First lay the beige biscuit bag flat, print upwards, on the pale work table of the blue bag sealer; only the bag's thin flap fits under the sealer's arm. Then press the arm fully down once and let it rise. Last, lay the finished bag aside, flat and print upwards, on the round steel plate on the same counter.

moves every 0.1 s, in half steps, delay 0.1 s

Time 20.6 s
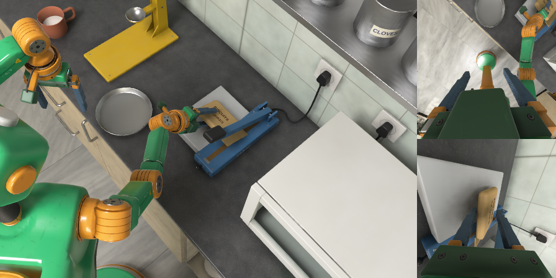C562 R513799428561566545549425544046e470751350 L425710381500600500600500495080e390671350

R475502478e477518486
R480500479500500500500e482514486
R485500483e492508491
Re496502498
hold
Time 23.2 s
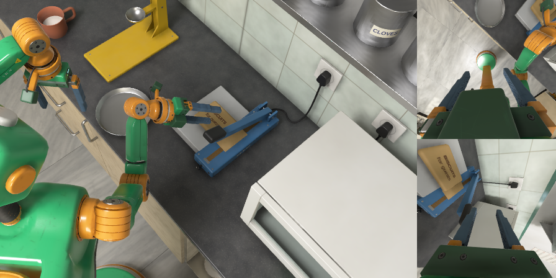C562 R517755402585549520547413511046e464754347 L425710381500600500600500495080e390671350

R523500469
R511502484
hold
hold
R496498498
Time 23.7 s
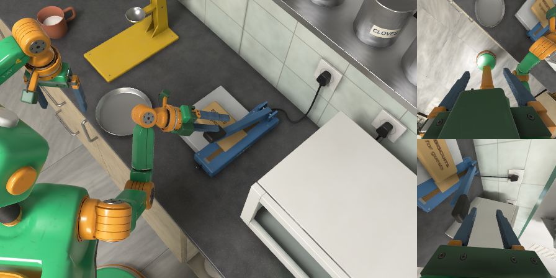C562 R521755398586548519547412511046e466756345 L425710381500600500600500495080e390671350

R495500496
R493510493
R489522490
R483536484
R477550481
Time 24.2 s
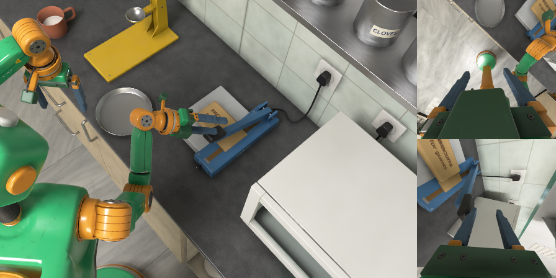C562 R518760396586548519546412511046e464758341 L425710381500600500600500495080e390671350

R477558481
R477560481
R480562482499500503500e494514468
R482562486
R485556488
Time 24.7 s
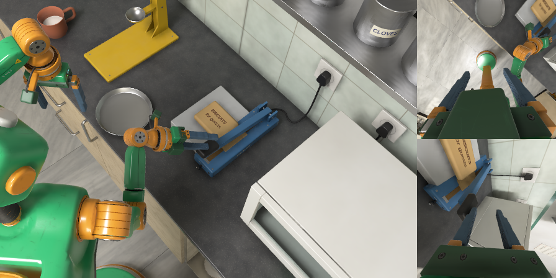C562 R513777392586547519546412510046e461763331 L425710381500600500600500495080e390672350

R486550490
R490536492
R494524494
R495516496
R495510496
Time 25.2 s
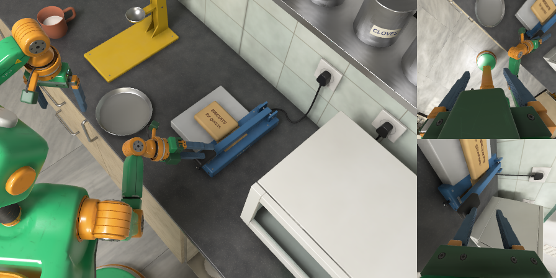C562 R512786390586547519546412511046e460764328 L425710381500600500600500495080e390672350

R496504498
hold
hold
R496502498
hold
R496504498
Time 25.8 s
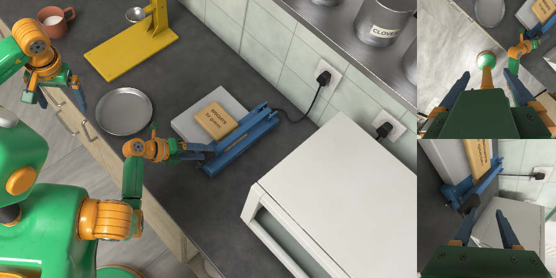C562 R512787390586548519546412511045e460764328 L425710381500600500600500495080e390672350

hold
hold
R499504498
R499506498
hold
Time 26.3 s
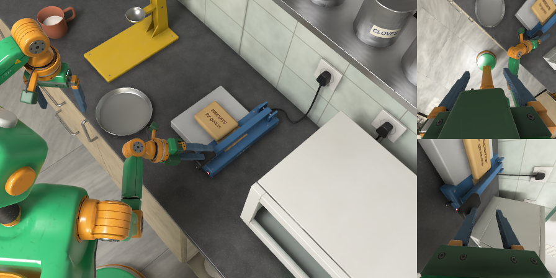C562 R512787390586547519546412510045e460764328 L425710381500600500600500495080e390672350

hold
hold
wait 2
R502494499499500503526
R506478501
R509458504
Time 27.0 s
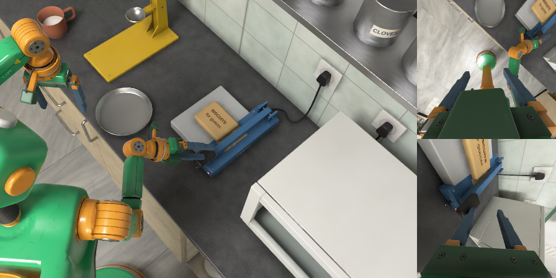C562 R513784391586548519547412511069e461764329 L425710381500600500600500495080e390672351

R510442508
R515426512
R520422513
R524422516
R524424520
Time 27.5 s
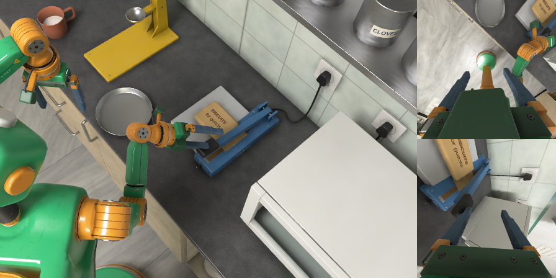C562 R517766395585550519548413511071e463760338 L424710381500600500600500495080e390672350

R511434529e516468549
R495450541
R481478557502494499500
R476508567501486502500
R491540569499476503500
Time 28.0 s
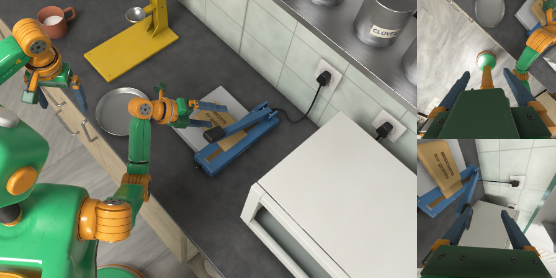C562 R516758408584550522548413513071e463752350 L425710381500600500600500495080e389671350

R512564568499468506500
R524578565500464507500
R527582563498462508500
R525580560498462508500
R522572555500464507500
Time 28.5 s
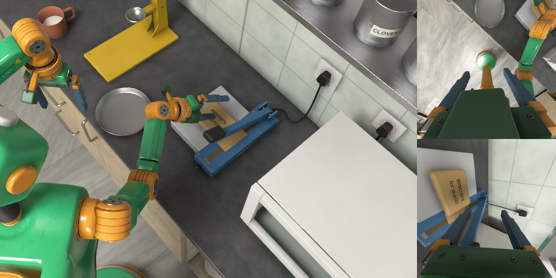C562 R522779426570556544547417531071e470751350 L425710381500600500600500495080e389671350

R515554540499472506500
R509532525500482504500
R502514511501490502500
hold
hold
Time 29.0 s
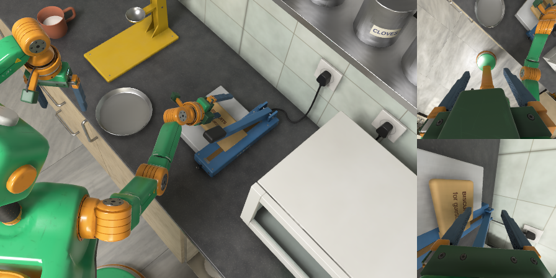C562 R524788433562558553544418538071e474748352 L425710381500600500600500495080e389671350

hold
R499512498
R499526498
R498526497502498499500
R497520495
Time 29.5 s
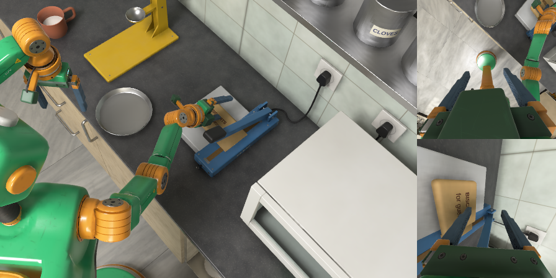C562 R525792433562557554543418538071e474747352 L425710381500600500600500495080e389671350

R497510495
hold
hold
hold
R490506492
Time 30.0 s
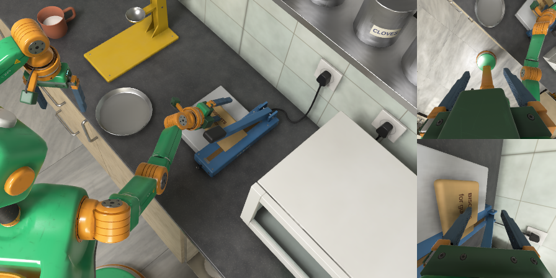C562 R525793433562557555543418537069e474747353 L425710381500600500600500495080e390671350

R481504484
R467504473
R456504466
R450504461
R449502459
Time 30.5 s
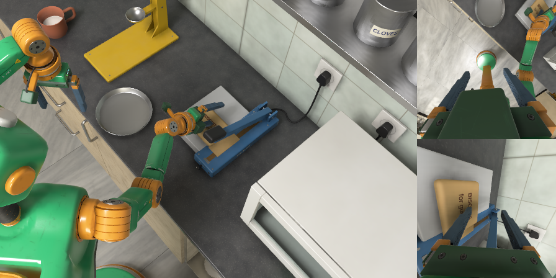C562 R516793426562557555543418537070e469756343 L425710381500600500600500495080e390671350

R449502459
R451502462
R462502469
R475502478
R485502488
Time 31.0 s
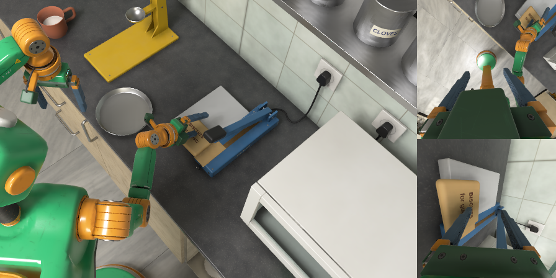C562 R505792417562557555543418537070e463762334 L425710381500600500600500495080e390671350

hold
hold
R498496497
R494490494
R483484484503496501500
R469484472507490500500
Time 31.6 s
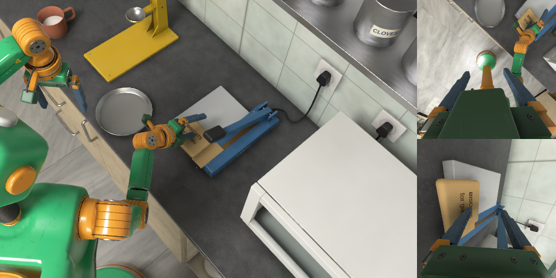C562 R504791417561557555543418538071e462763332 L425710381500600500600500495080e389671350

R452490457510486501500
R443498450512484500500
R449510456512486500500
R464524468509488499500
R481538484504490500500
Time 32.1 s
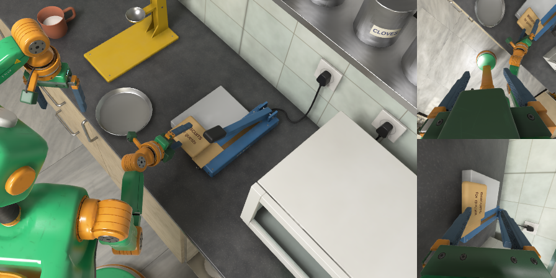C562 R492791405553552567539415535071e460766313 L425710381500600500600500495080e390671350

R492542495503494501500
R497534499503496501500
R499524498
R498512497500498500500
hold
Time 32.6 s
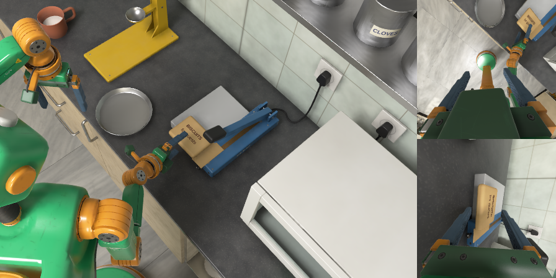C562 R491800405550550571537414534071e460766311 L425710381500600500600500495080e389671350

hold
hold
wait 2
R499500498
R500500500
hold
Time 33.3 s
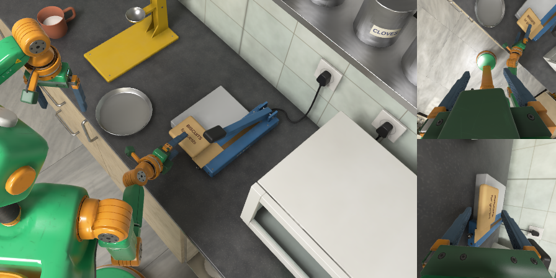C562 R491800405550550571537414535071e460766311 L425710381500600500600500495080e389671350

R499498498
hold
hold
R502502503
R507506507
R514510515
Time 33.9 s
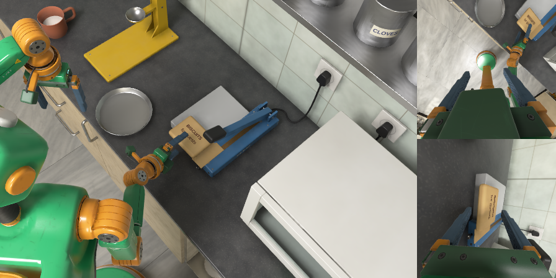C562 R492801405550550571537414535071e461766312 L425710381500600500600500495080e389671350

R519512519502500499500
R519512519
R518510517
R513502513
R507492507
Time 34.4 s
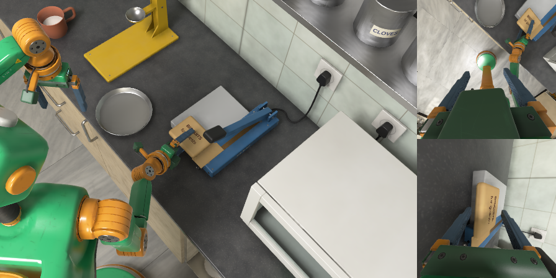C562 R497804411550549571537413534071e464765318 L425710381500600500600500495080e389671350

R501488502
R497488499
R496492498
hold
hold
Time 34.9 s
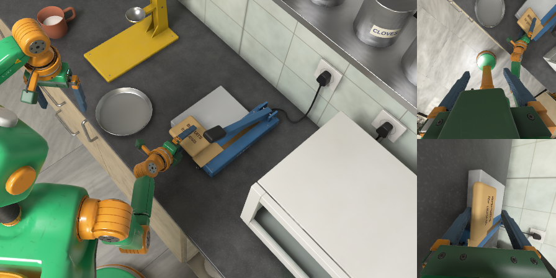C562 R497802412550549571537413534071e465765318 L425710381500600500600500495080e389671350

R500492500502502499460
R501486502502502499460
R501482502500500500460
R500480500500500500479
R503482501
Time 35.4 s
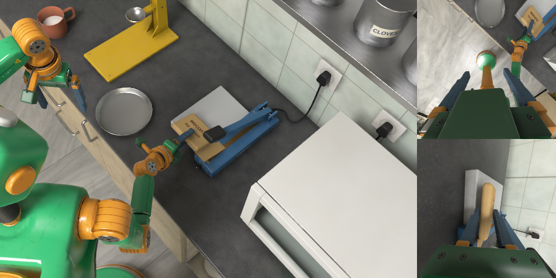C562 R498799412550549571537413533025e465765319 L425710381500600500600500495080e389671350

R504488502
R501492502
R500492500
R496488500500500500493
R492482503
